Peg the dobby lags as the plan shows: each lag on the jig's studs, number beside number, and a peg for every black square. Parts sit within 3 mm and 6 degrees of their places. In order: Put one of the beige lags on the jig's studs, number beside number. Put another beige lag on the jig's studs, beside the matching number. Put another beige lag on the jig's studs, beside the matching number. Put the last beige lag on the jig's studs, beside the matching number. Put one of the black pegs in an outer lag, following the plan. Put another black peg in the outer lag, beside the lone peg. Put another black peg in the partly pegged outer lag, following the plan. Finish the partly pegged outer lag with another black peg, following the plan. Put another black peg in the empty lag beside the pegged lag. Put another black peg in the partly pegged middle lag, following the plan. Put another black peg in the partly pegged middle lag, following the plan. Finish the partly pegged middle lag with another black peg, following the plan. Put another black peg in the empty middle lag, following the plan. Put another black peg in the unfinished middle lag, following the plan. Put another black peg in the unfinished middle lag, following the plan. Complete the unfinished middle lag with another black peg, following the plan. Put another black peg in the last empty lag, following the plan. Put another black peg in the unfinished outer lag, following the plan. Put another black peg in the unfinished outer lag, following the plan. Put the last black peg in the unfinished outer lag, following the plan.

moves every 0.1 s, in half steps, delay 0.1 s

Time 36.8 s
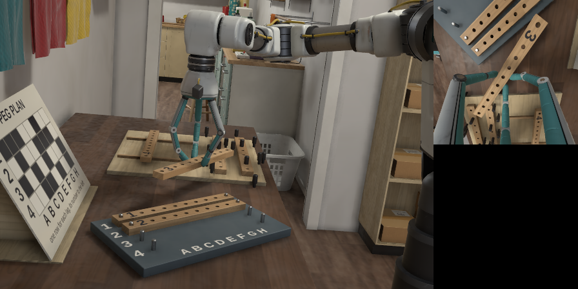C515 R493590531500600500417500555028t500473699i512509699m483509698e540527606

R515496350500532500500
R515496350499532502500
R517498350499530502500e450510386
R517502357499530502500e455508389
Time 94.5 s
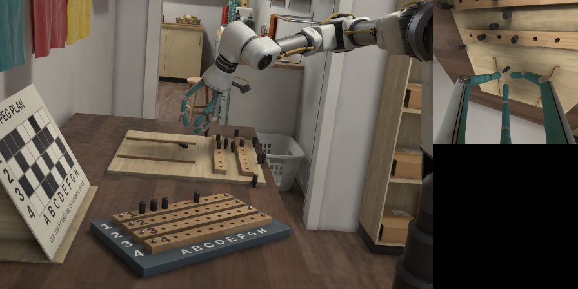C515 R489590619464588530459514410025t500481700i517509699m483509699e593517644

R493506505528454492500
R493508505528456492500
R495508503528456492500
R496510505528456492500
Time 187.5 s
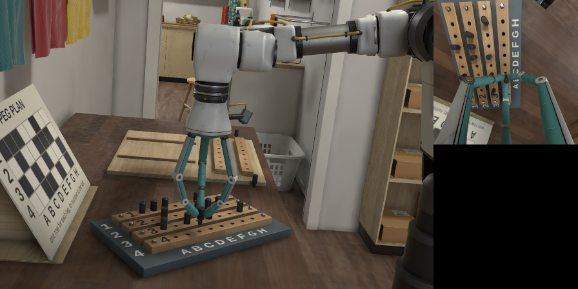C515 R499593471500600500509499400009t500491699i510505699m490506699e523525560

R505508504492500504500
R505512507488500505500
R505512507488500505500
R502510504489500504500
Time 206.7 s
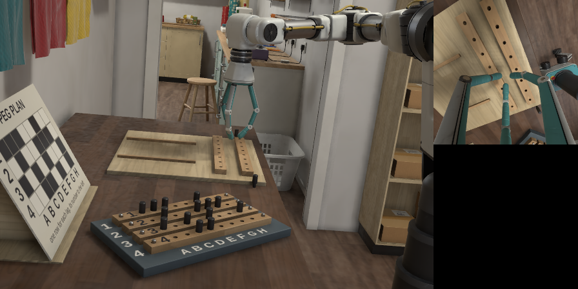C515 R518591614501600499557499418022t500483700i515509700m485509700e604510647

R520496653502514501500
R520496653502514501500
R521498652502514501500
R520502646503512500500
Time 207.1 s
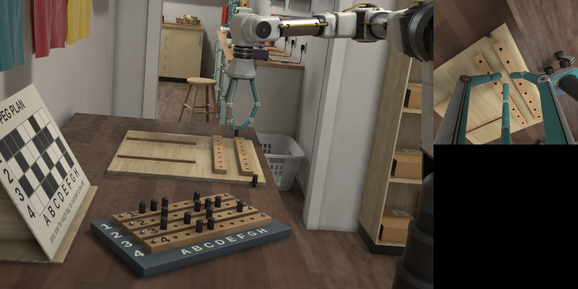C515 R521591639500600499551499414022t500483700i515509700m485509700e612508648

R520510637503512500500
R516528605
R512544573
R507550538
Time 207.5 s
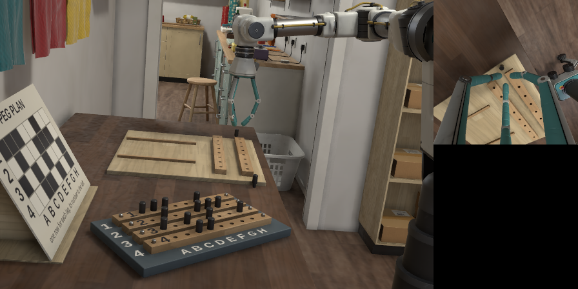C515 R523595657500600499547499412022t500483700i515509700m485509700e614508648

R504546517
R502530504
hold
R503504497
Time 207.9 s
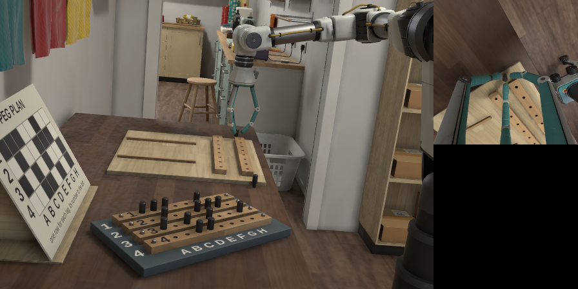C515 R523601660500600500547500412022t500483700i515509700m485509700e613509648

R503500497
hold
hold
Rt500503500i497498500m504498500
Rt500505500i495497500m506497500
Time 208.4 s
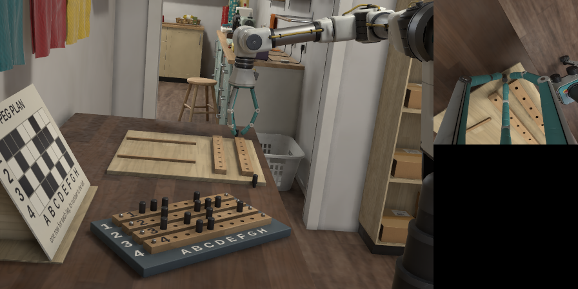C515 R523602660500600500547500412020t500484700i515508700m486508700e613509648

R501496498t500505500
Rt500505500i495497500m506497500
Rt500506500i495497500m506496500
Rt500502499i497498499m503497498
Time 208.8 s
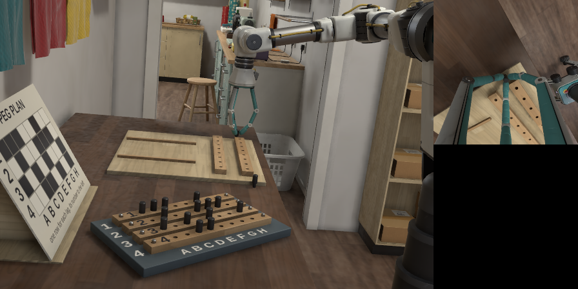C515 R523601660500600500547500412010t500489700i510506701m491506701e613509648

Rt500506497i492495496m508495495
R501498498t500507497i490494495m510494495
R501496498
R501482498
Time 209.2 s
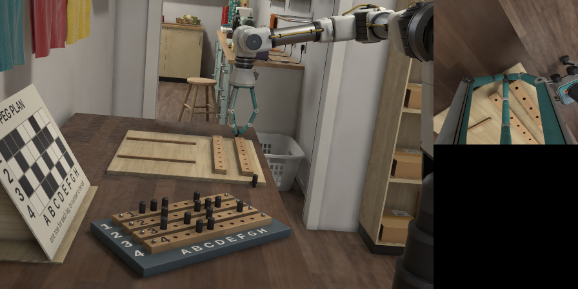C515 R523601660500600500547500412008t500489699i510505700m491505700e613509648

R501464496
R501438490
R500422479
R495424451
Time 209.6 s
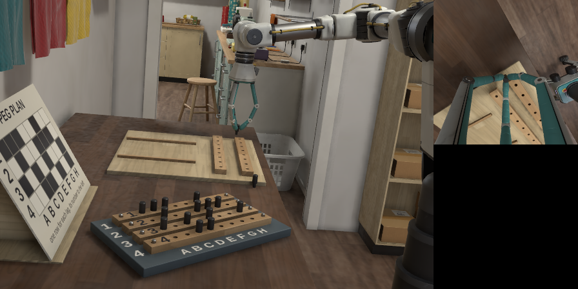C515 R523595659500600500547500411008t500489700i510505700m491505700e614508648

R490438418
R485460388
R485478366
R484490355
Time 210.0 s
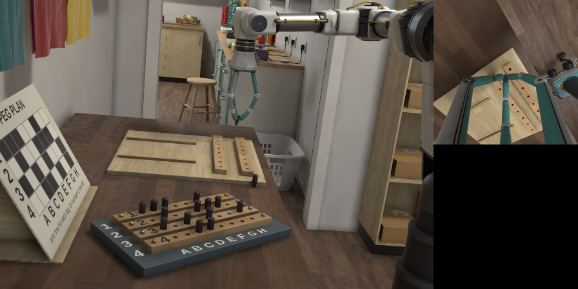C515 R521587645500600501547501412008t500489700i510505700m491505700e613507648

R485496348
R483496347e454510498
R484496345e447508497
R487496345
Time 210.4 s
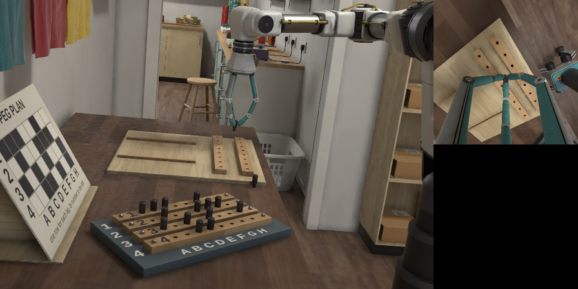C515 R518587622500600501547501411008t500489700i510505700m491505700e607509647

R489498346
R490498348
R490498348
R492496346e413516479
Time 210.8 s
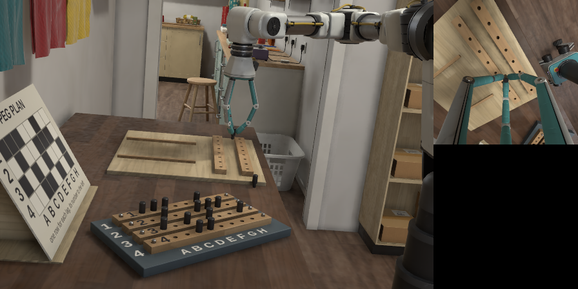C515 R517587598500600501547501412008t500489700i510505700m491505700e595512645

R493498344e407514474
R494496346
R496498344
R497498346
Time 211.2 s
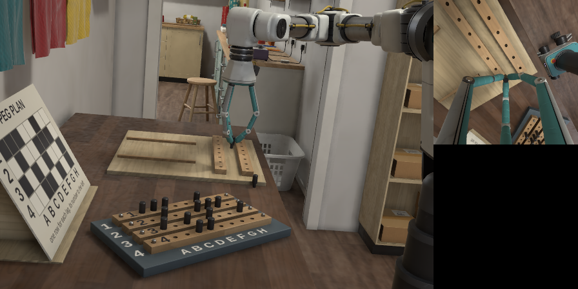C515 R516587574500600501546501411008t500489700i510505700m491505700e579514640

R497498346
R497498346497500500500
R497498346e392514427
R499498347e392514417
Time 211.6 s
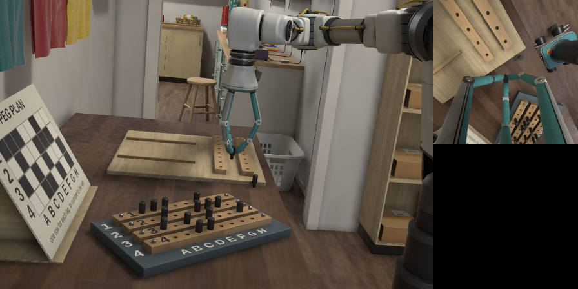C515 R515587550500600500547500411008t500489700i510505700m491505700e561518629

R497496346
R497496346t500507497m509496497
R497496346
R497498346
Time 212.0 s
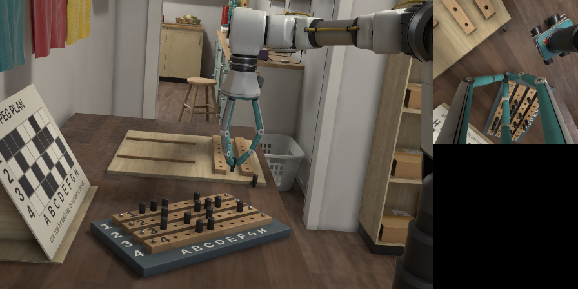C515 R515587527500600500547500411008t500489699i510506700m491506700e544520613

R497498346
R499498344
R499498347
R499502352e443502373
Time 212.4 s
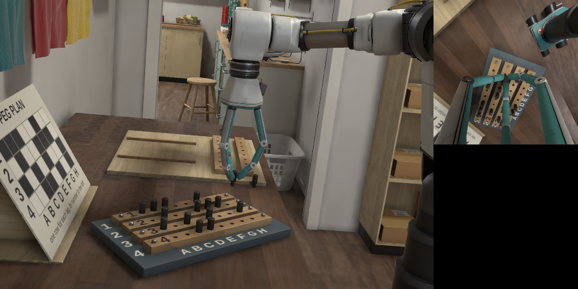C515 R514587503500600500547500411008t500489699i510506700m492506700e531522592

R499506365
R500516395
R501526428
R502528460
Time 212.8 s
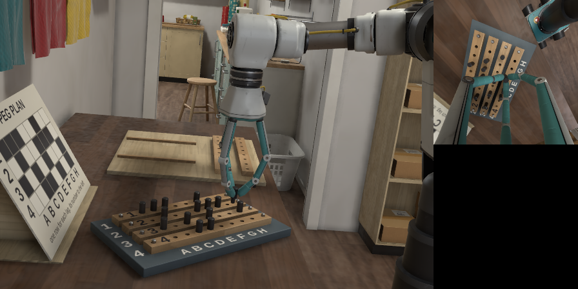C515 R514589485500600500547500411008t500489699i510506700m492506700e525523576

R501524483
R502516494
R501510498
hold
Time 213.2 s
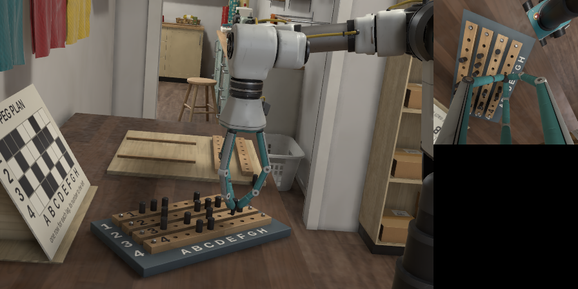C515 R514592483500600500547500411008t500489699i510506700m492506700e525525574

R501502498t500506498i491494496m509494496
hold
hold
hold
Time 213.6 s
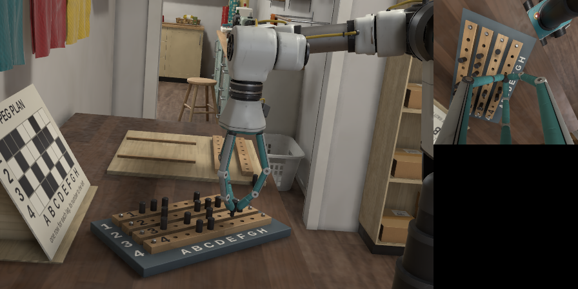C515 R514593483500600499547499412008t500489699i510505699m492505699e525525574

R504508495
R504518495
R504524495
R504526495
R503524497
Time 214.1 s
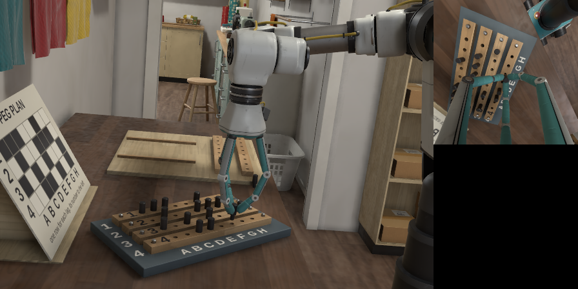C515 R515596483500600499547499411008t500489699i510505699m492505699e526527574

R503522497502500501500t500505499i493496497m506496498
R501516498t500502499i498499499m502499499
Rt500499500i501500500m499500500
Rt500499500i501501500m499501500
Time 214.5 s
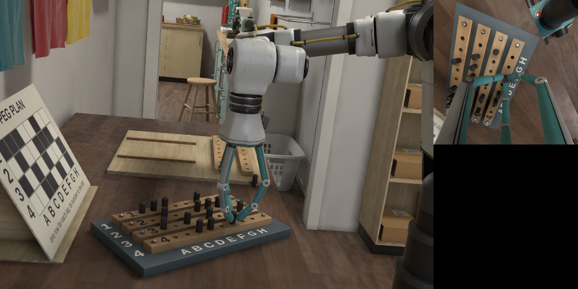C515 R514599483500600500546500411010t500488699i510506699m491505700e526529574

Rt500498500i502501500m499501500
Rt500498500i502501500m498501500
Rt500496500i503502500m497502500
Rt500498500m496502500
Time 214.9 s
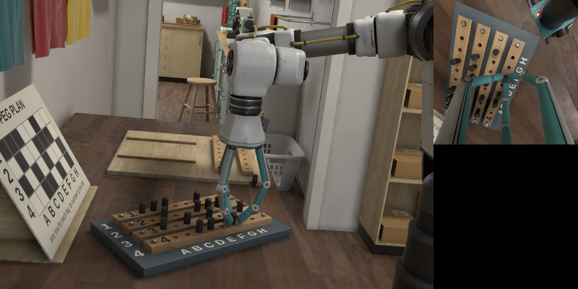C515 R514599483500600500547500411014t500486699i512507700m489506700e526529574

hold
Rt500499500
hold
hold
R503482497
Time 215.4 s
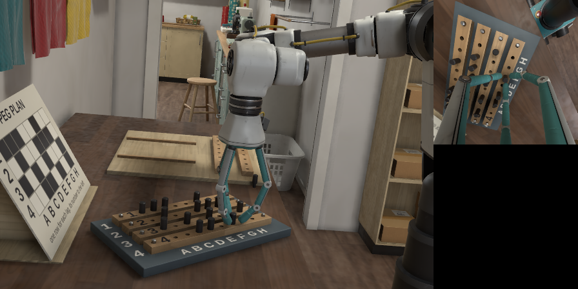C515 R515599483500600500547500411020t500483699i514508700m486508700e526529574

R503468500
R504456508
R508454525
R514462554
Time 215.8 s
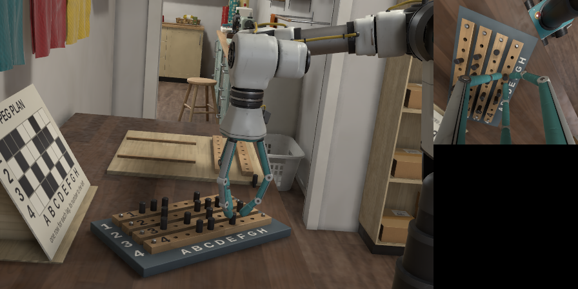C515 R515594484500600500547500411020t500483699i514508700m486508700e526526575

R521474586500500497500
R529486614
R532492629
R535496638501500496500
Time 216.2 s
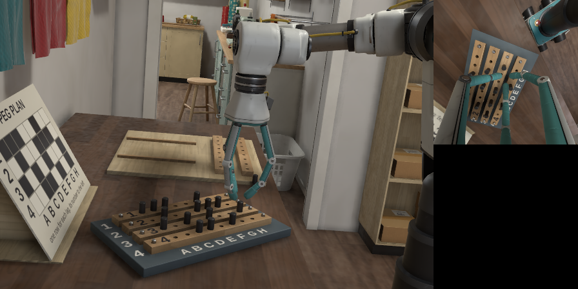C515 R518591499500600499546499411020t500483699i514508700m486508700e531525590

R536498640
R534498642
R534498642501500496500e595482626
R536498640e603478619
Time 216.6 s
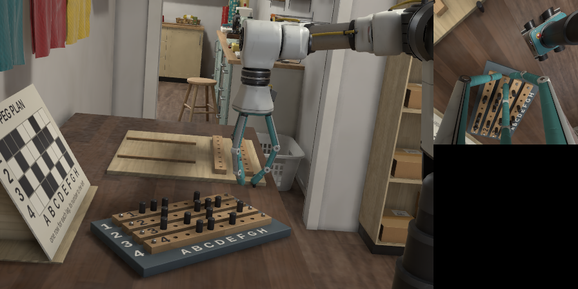C515 R523591522502600499546498411020t500483699i514508700m486508700e543524611

R536498640e614478615
R536498640501500496500e622476609
R535500638e629474602
R533514625
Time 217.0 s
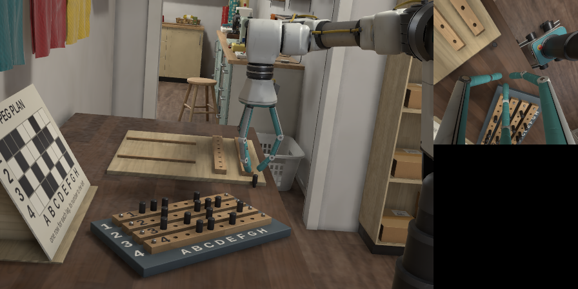C515 R528591544504600499546498411020t500483699i514508700m486508700e561520629

R527530607
R520550575501500498500
R511562546
R506560521
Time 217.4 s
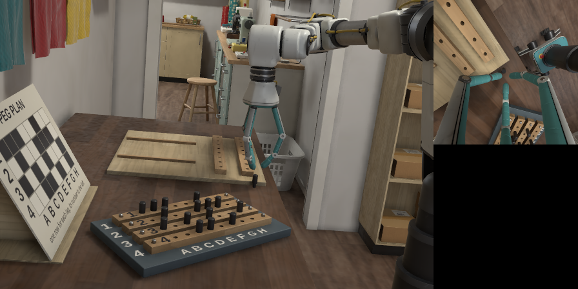C515 R531598558505600499546497411020t500483699i514508700m486508700e574520637

R504550508
R504532501
hold
hold
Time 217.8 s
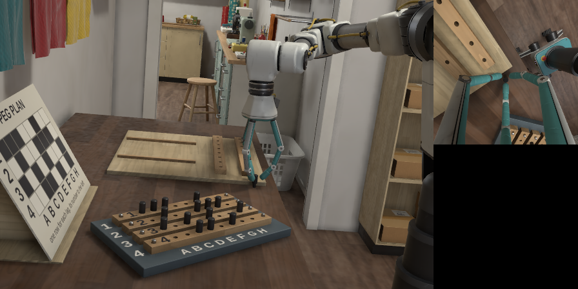C515 R531604560505600500546497411020t500483699i514508700m486508700e576522637

R500500497
hold
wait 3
Rt500504500i495498500m505497500
hold
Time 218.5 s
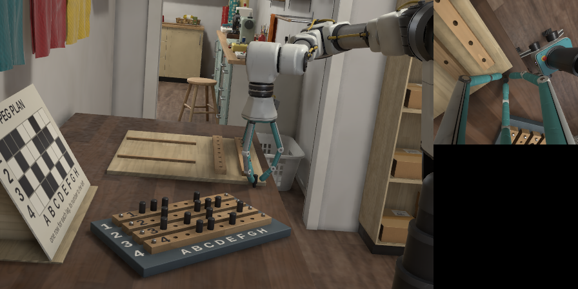C515 R531605559505600500546497411019t500484699i513508700m486508700e575522637

Rt500504500i496497500m505497500
Rt500504500i496497500m505497500
Rt500504500i495497500m505497500
Rt500502499i496498498m504498498
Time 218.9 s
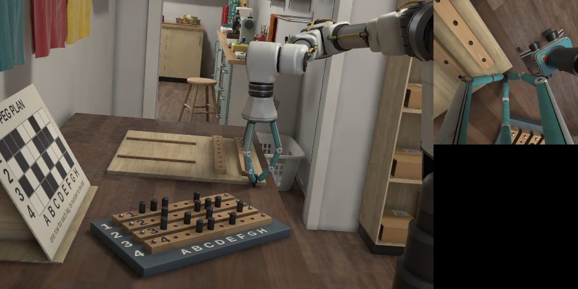C515 R531604559505600500546497411010t500488700i510506700m491505701e575522637

Rt500505498i491495496m509495496
Rt500506497m510495495
R503490497m509495496
R503474497
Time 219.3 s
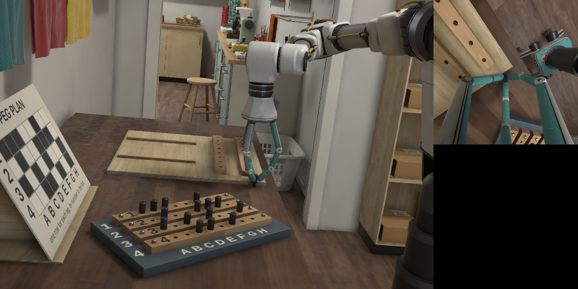C515 R531604559505600500546497411008t500488699i509505700m492505700e575522637

R500448494500502500500i491495496
R499422489500504500500
R495410472502508501500
R490414447502512501500
